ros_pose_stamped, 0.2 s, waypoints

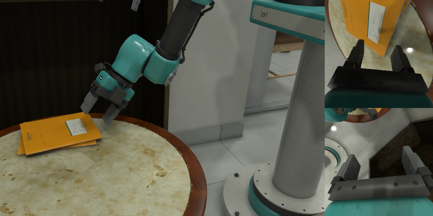R 636 -239 834, 33 15 -93, 80 -57 20, 94. L 755 -66 578, 62 3 -78, -78 -3 -62, 60. Camera 915 675 973, -38 -81 -45, -91 41 3
right_pose: {position: {x: 0.6357, y: -0.2388, z: 0.8335}, orientation: {x: 0.865, y: 0.466, z: 0.183, w: 0.014}}
right_gripper: {position: 0.0940}
left_pose: {position: {x: 0.7551, y: -0.0663, z: 0.5784}, orientation: {x: -0.682, y: 0.653, z: -0.229, w: 0.238}}
left_gripper: {position: 0.0601}

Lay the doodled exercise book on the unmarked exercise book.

right_pose: {position: {x: 0.6356, y: -0.2387, z: 0.8337}, orientation: {x: 0.865, y: 0.466, z: 0.183, w: 0.015}}
left_pose: {position: {x: 0.7384, y: -0.0528, z: 0.6143}, orientation: {x: -0.696, y: 0.666, z: -0.185, w: 0.194}}
